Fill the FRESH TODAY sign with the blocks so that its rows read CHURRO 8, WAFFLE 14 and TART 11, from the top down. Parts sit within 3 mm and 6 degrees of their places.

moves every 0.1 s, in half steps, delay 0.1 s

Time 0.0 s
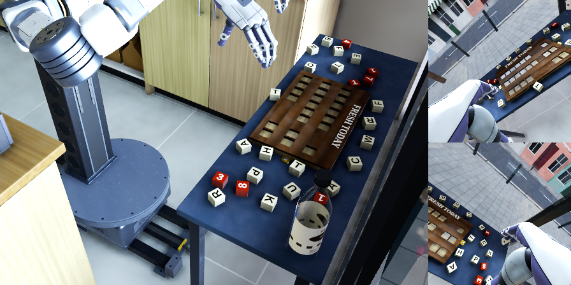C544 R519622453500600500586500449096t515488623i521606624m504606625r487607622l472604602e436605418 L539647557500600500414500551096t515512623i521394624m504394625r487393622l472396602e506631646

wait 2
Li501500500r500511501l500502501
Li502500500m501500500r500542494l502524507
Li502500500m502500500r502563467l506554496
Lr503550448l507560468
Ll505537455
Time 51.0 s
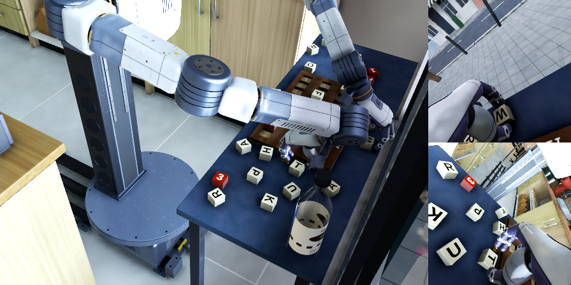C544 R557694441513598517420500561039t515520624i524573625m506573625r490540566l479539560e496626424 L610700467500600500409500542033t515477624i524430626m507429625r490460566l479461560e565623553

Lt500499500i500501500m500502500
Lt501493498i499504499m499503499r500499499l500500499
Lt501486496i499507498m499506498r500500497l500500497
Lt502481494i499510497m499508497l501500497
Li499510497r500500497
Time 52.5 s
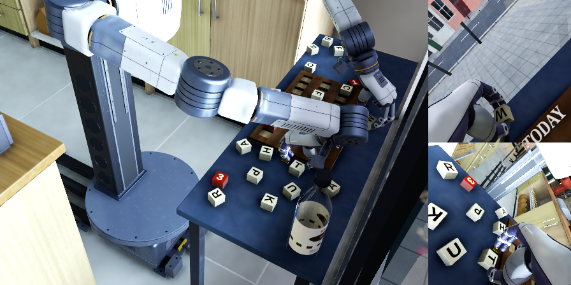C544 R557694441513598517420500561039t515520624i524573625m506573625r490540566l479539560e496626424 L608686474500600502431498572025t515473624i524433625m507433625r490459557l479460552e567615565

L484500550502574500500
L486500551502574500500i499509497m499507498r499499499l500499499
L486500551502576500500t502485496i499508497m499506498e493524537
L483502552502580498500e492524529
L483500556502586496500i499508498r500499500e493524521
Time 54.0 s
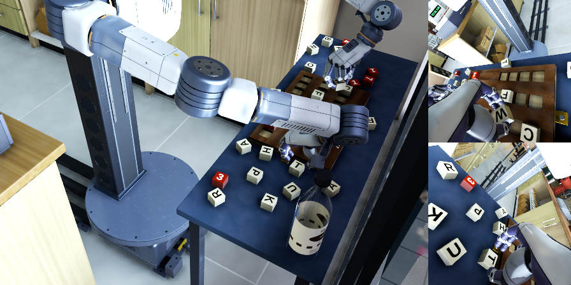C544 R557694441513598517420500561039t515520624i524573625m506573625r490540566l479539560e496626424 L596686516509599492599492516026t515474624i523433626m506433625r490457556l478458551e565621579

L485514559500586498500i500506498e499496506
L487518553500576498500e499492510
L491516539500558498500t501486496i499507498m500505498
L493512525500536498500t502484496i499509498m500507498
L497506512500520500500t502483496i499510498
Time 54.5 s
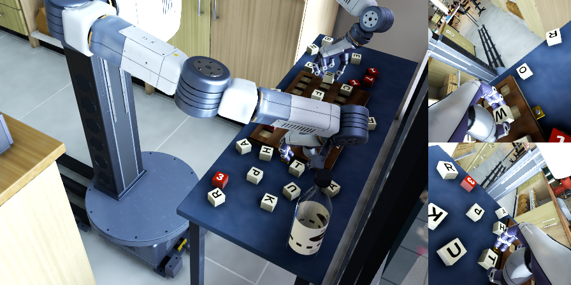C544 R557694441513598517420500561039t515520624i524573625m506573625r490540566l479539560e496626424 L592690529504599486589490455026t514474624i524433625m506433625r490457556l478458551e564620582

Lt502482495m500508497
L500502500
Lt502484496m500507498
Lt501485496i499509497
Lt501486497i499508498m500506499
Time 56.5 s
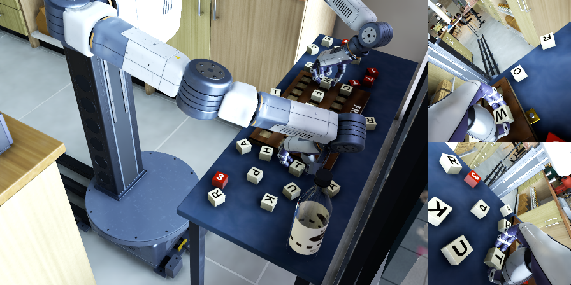C544 R557700441513598517420500561039t515520624i524573625m506573625r490540566l479539560e497629426 L592696530501600499588499452026t515474624i524434626m506433625r490457556l478458551e565624576

hold
Lt501488497
Lt502486497
Lt502485496i499508498m500506498
Rt500504500i500496500m500495500 Lt501493498i499504499m500503499
Lt500501500i500501500m499500500
Rt500504500m500495500 Lt500502500i500498500m500498500
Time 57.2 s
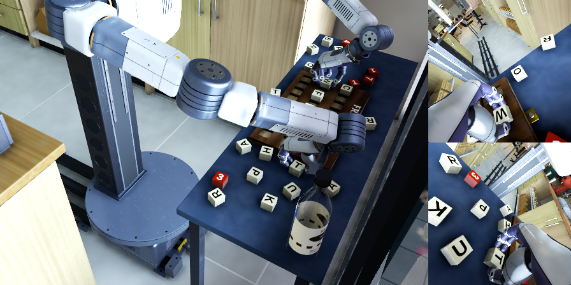C544 R557700441513598517420500561034t515522624i524571625m506571625r490540566l479539560e497629426 L592697530501600502588500452027t515475624i524433625m507433625r490457556l478458551e565624573

Rt500504500i500496500m500496500 Lt500504500i500496500m500496500
Lt500504500i500495500m500496500
Rt500499500i500501500m500499499 Lt500503500i500495500m500497500r500500501l500500501
Rt500507498i500499499m500496498r500500499l500500499 Lr500502503l500502503
Rt501515496i499495498m500493497r500500497l500500497 Lm500499500r500503504l501503504
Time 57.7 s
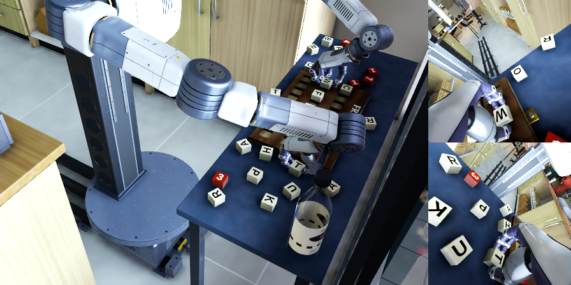C544 R557700441513598517420500561029t515524624i524568625m506567625r490540566l479539560e497629426 L592697530501600502588500452037t514479624i524427626m506428625r490457557l478458551e565624573

Rt501519495i499492498m499491497 Lt501500500r500502507l501501503
Rm499490497r500500497l501500497 Ll500500502
R500492500i499492499r500500497l501501498 L500496500r500500504l500500502
R500478500r500500497l501501498 L500486500r500500502
R500460502r500500497l500500498 L502472500500498500500r500500502l500500502
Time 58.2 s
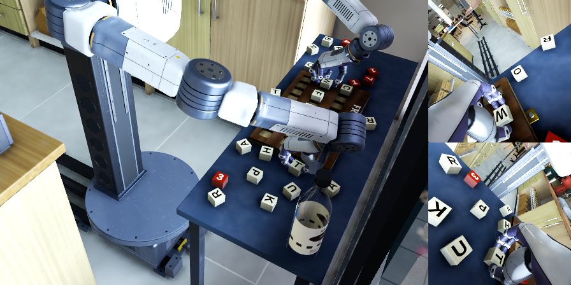C544 R557699441513598517420500561026t516526624i523567625m506566625r490540561l479540556e497629426 L592696530501600502588500452038t515479624i524426626m506427625r490460564l478460556e565624573

R500446504500502500500r500500497l500500498 L502460500500496500500
R500444516500510502500 L509458505500484500500l500500502e501478510
R503450537500522502500r500501498l500501498 L521464511500468500500e501484510
R506468563500536504500 L538478519500448500500l501500501e501492506
R507484588501550504500 L553490525500428500500
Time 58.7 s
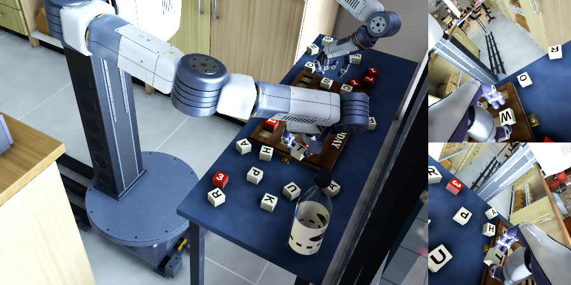C544 R557687446514598515427500568026t516526624i523567625m506566625r491541558l479541553e494623420 L595688531501600502594500466038t515479624i524426626m506427625r490460566l478460558e566620575

R507496606501558506500t500516496m500491497r499501499l500501499 L563498530500414500500
R508500612503564506500 L564502534498406500500l500501501
R510500616503566506500e491492489 L566500535498404500500
R508500616503566504500i499493498r500501499l500500499 L568500535498404498500
R508500616503566504500t501515496i500494498m500492497 L568500533500404498500
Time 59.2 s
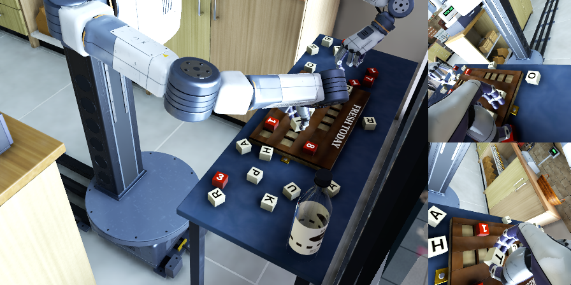C544 R560686472514599508470496595026t515526624i523567625m506566625r490542557l478542551e491622416 L611687539499600501591501541038t515479624i524426626m506427625r490460566l478461559e565623578

R510502614506566503500r500501499 L566504533500406498500
R510506616506568503500 L566510533498404498500e493502541
R510510616506566503500 L566518533498404498500
R509512606506560503500 L562524532500412498500
R508514596506554501500e545408592 L555530527500422498500
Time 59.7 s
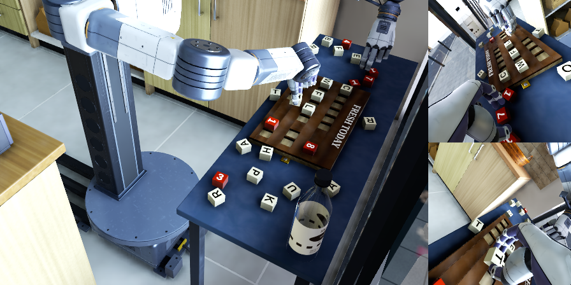C544 R562687500514599504526493596026t515526624i524567625m506566625r490543556l478542551e495613420 L627689547499600500532500595038t515479624i524426626m506427625r490460566l478461560e563624585

R507514571504542499500e537416593 L542528519500440496500
R504512545502526498500e523438575 L527524513500462496500
R501508522502514500500e512464548 L511514505500480498500
R501504506e505482525 L504508500
Re501492508
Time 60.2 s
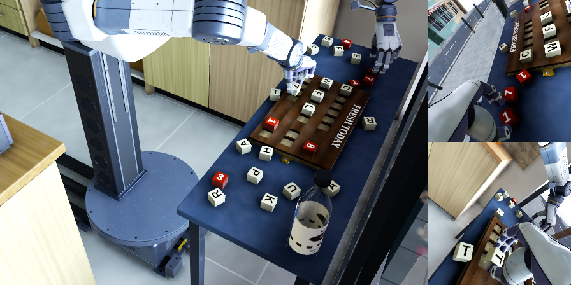C544 R563690514514599503550490586026t515526624i524567625m506566625r490543556l478542551e503597439 L635695551499600500493500600038t515479624i524426626m506427625r490460566l478461560e561627591

Re500500500
hold
hold
hold
R500506500 L500504500
R500510502e502510500 L500506500
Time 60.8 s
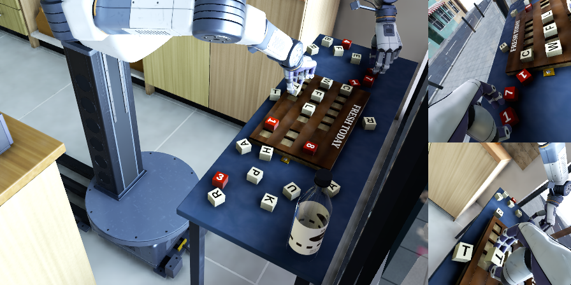C544 R564690513514599503551490586026t515526624i524567625m506566625r490543556l478542551e503596440 L635695551500600500493500600038t515479624i524426626m506427625r490460566l478461560e561627591

R498512502498498498500e504512500 L498508498
R498512500e502510498 L498506498
R498512500500498498500e502512498 L498506500
R498512502500498500500e502514498 L500508500
R500512500 L500510500
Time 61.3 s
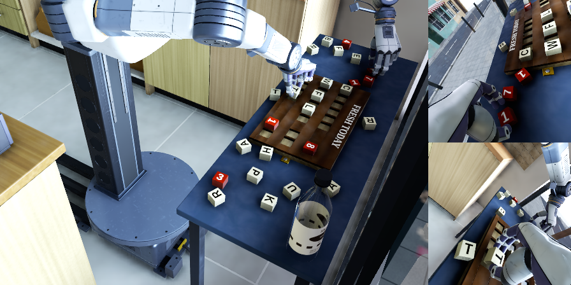C544 R563693514515599502549490586026t515526624i524567625m506566625r490543556l478542551e504599440 L635696550500600500493500600038t515479624i524426626m506427625r490460566l478461560e561628591

R500514498t502516496 L500512500
R502508496 L500510500
R503504494 L500508500
R500502500492500497500 L500506500
R498506504482500496500 L500506500
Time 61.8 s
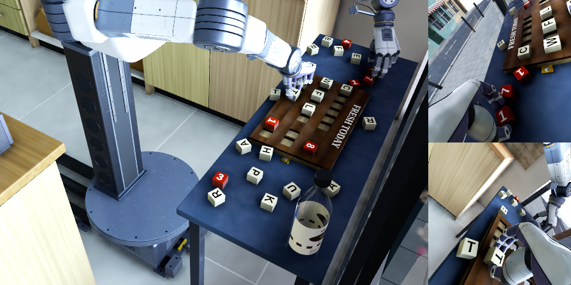C544 R563695513515599502549490587026t516526624i524567625m506566625r490543556l478542551e504601439 L635699550500600500493500600038t515479624i524426626m506427625r490460566l478461560e561629590

R500504504482500496500i499493498m499491497
R502504502490500497500 L500504504
R500502498496500498500 L500502498
hold
R500500500
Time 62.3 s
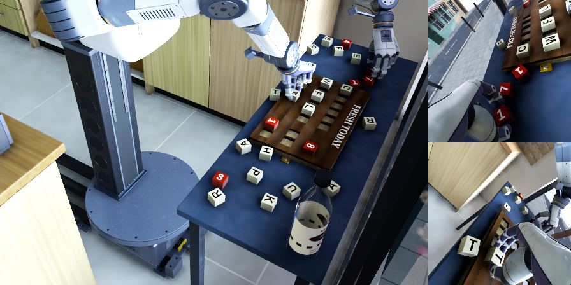C544 R563696513518598493548497587026t516526624i524567625m506566625r490543556l478542551e505589455 L635700551500600500493500600038t515479624i524426626m506427625r490460566l478461560e561629589

hold
hold
R500490498
R500480500502500500500
R500474500506500503500
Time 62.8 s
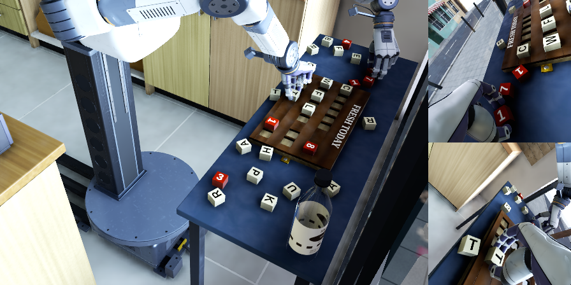C544 R563695513518598493548498587026t516527624i524567625m506567625r490543556l478542551e505589455 L635700550500600500493500600038t515479624i524426626m506427625r490460566l478461560e561630589

R500476500510498503500
R500480498514498504500
R502484498514498502500e493552429
R502492498e494540451
R500498498504500500500e497518479
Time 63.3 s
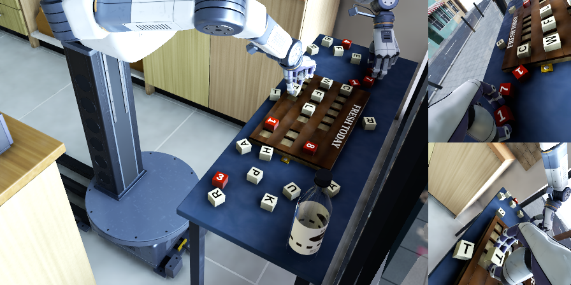C544 R563690513516599501548491588026t516526624i524567625m506567625r490543556l478542551e504595441 L635700550500600500493500600038t515479624i524426626m506427625r490460566l478461560e561629589

Re500504498
hold
hold
R500502500
R500508500502498502500
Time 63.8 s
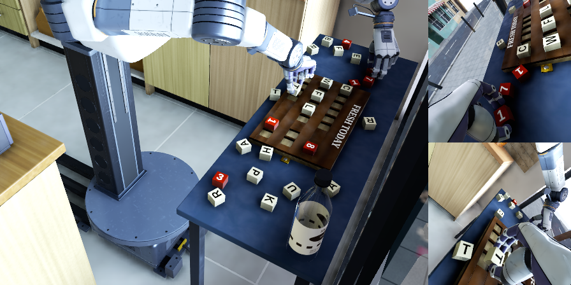C544 R563690513516599502548490587026t516526624i524567625m506567625r490543556l478542551e503597439 L635700550500600500493500600038t515479624i524426626m506427625r490460566l478461560e561630589

R500512502
R500514500
R500512502502498500500e501526492
R498512502e498534484
R498512500t500516495i499492498
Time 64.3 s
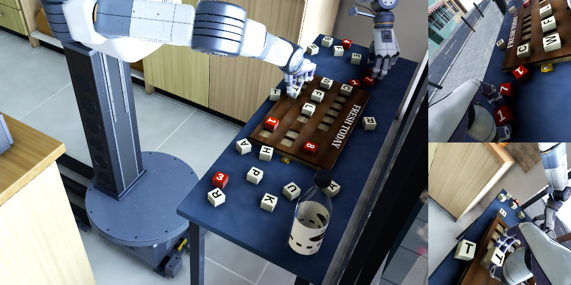C544 R563692514515599504546489588026t516526624i524567625m506567625r490543556l478542551e503602437 L635700550500600500493500600038t515479624i524426626m506427625r490460566l478461560e561629589

R500512498
R502508496e497520490
R503504492
R501502494494500499500
R497506506484498496500e516426568
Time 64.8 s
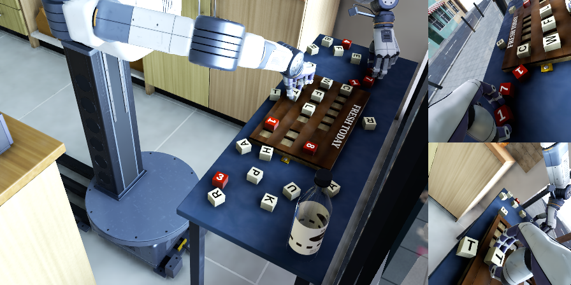C544 R564695513515599504546489588026t515527624i524567625m506567625r490543556l478542551e502608434 L635700550500600500493500600038t515479624i524426626m506427625r490460566l478461560e561629589

R497508510479498493500m500490496e520392613
R497510510479500493500
R500506504484502496500t501517495
R500506500
hold
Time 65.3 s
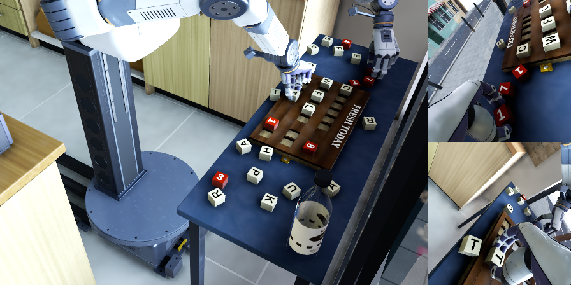C544 R563696514519598490546501589026t515526624i524567625m506566625r490543556l478542551e506590455 L635700551500600500493500600038t515479624i524426626m506427625r490460566l478461560e561629589

hold
hold
Rt501515496i499493498m500492497 Lt500497500i500504500m500503500
Rt500506499i500497500m500497499 Lt500496500i500506500m500504500
Rt500499500i500501500m500501500 Lt500496500m500504500
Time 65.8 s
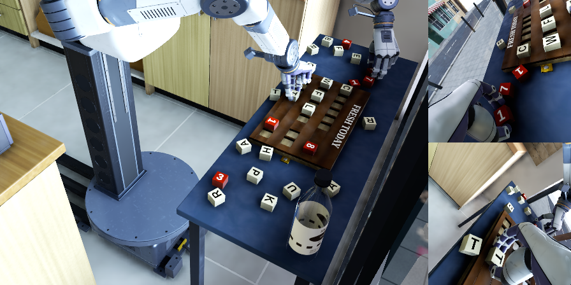C544 R563697514519598490546501589026t515526624i524567625m506566625r490543556l478542551e506590456 L635700550500600500493500600034t515478624i524429626m506429625r490460566l478461560e561629589

Rt500497500i500503500m500503500 Lt500496500i500505500m500504500
R500500500t500496500i500505500m500504500 Lm500504501
Rt500494500i500507500m500508500r500500503l500499503 Lt500498500m500501500
Ri500507500m500506500r500499504 Lt501491498i499505498m500503498r500500498l501499498
Ri500503500r500498507l501498506 Lt501483496i499508498m500506497r500500497
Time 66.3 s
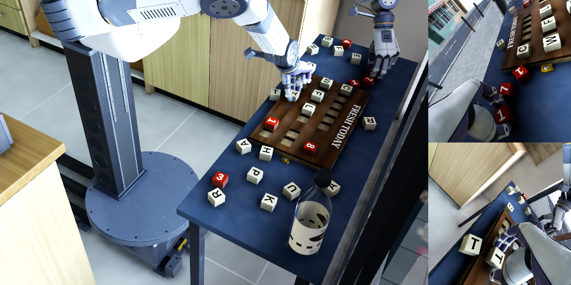C544 R563696514519598490546501589039t515520624i524574625m506573625r490542557l478541552e506590456 L635700550500600500493500600028t515476624i524433626m506432625r490460566l478461559e561629589

Rl501499503 Lt501483495r500500497l501500497
R500490500i500499501r500500504l500500503 L500488500t502483496i499508498m499506498r500500497l500500498
R500476500r500500502l500500502 L500472500t502485496r500500497l500500498
R498460498500498500500r500500502 L498452498500498498500r500500497l501500498
R495450493500494500500 L495438495t501486497m500506498r500500497l501499498
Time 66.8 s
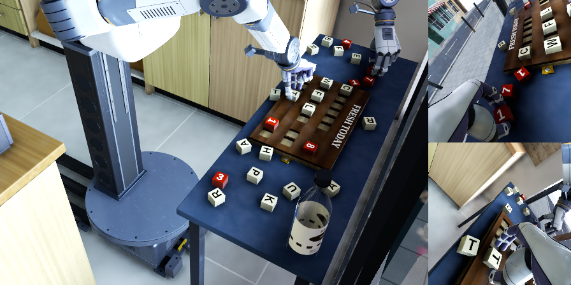C544 R563694514519598490546501589042t515518624i524575626m506575625r490541564l478540558e505588455 L635697550500600500493500600026t515474624i524433626m506433625r490460561l479460556e561628590

R488450480502484502500r500500502l500500501e483532393 L482438486500494500500l500499498
R481460459502470502500e475586350 L466450469498490502500t501487497r500499497l500500498e481464554
R473478430501454504500e460632336 L445474453498484502500i499507498m500505498l500500498
R465490411501440504500l501499501e449638361 L431488441498480502500t502488497l500499498
R458500402501430504500e445614396 L419498435498476504500r500499499
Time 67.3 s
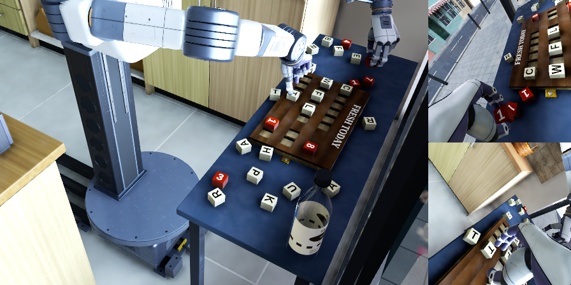C544 R559684504519598495523501597042t515518624i524575626m506575625r490541566l478540559e500600429 L627685543500600500484500599026t515474624i524433625m506433625r490459557l479460552e557620603

R452500397500424504500e449580427 L412498428496474503500i499506498
R451500395499420506500e462552453 L409502424494474503500m500504499r499499499
R453498393499420508500 L409500422494474501500
R453500393499420508500 L409500424496474501500t501487496i499508498m500505498r499499499
R453500395497420506500 L407498424496474503500t501486496m500506498
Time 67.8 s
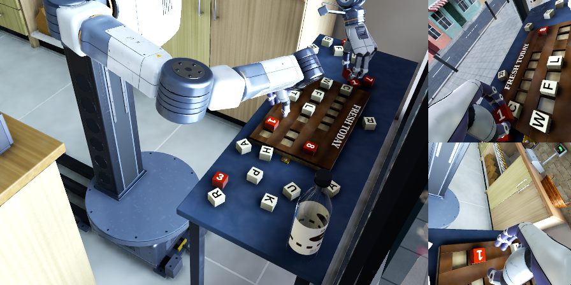C544 R547684479515599506459501591042t515518624i524575626m506575625r490541566l479539560e488619411 L605685526499600496463503593026t515474624i524433625m506433625r490458556l478459551e551616613

R453500395495418505500 L407500424496472503500t501484496i499510498m499508498
R453500393495418505500 L409500422496472503500t501483496i499511498r500499500
R455500396493420505500 L411502424496472501500t502482495m499509497
R453500395493420505500 L409502424496472501500t502483495m500508497
R453498395492420503500 L411498424496472500500t502485496i498509498m500507498e531520445
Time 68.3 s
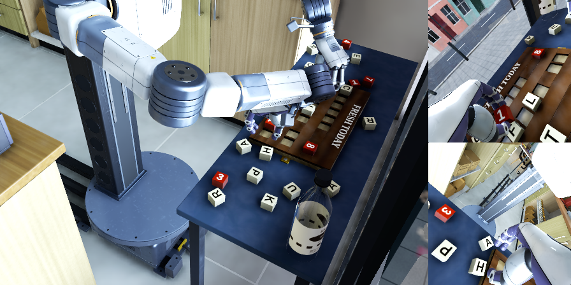C544 R534684452506599511410500544042t515518624i524575626m506575625r490541566l479539560e485619408 L582685507499600493443505582025t515474624i524434626m506433625r490457556l478459551e553616610

R453498395492420501500e484454480 L413498425496472500500t502486497i499508498m500506498
R453500393492418501500e482432482 L411498422496472500500t501488497i499507498m500505498
R453498391492418501500e474426479 L409502424496472501500t501489498
R451498393494418501500e458442468 L409506424496472501500t501490498i499506498m500504499
R451498393494418499500 L409512424496474500500
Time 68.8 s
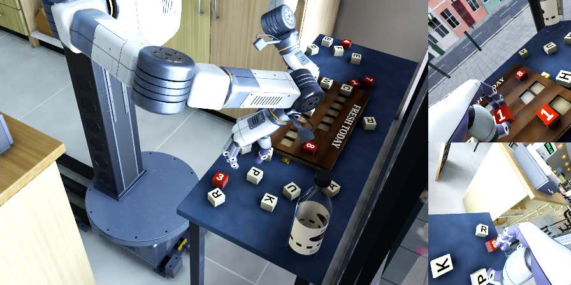C544 R522683426499600507403500476042t515518624i524575626m506575625r490541566l479539560e479607402 L559685488501599489425508566026t515475624i524434626m506433625r490457556l478459551e561622592

R451500395494420497500 L416516429498476500500i499505499m500503499
R451500393492420497500 L425520438498478500500
R451498393495420495500 L445518455498482500500
R453498395495420495500 L465514471498490500500
R454498403497424496500e379490455 L484508486500494500500
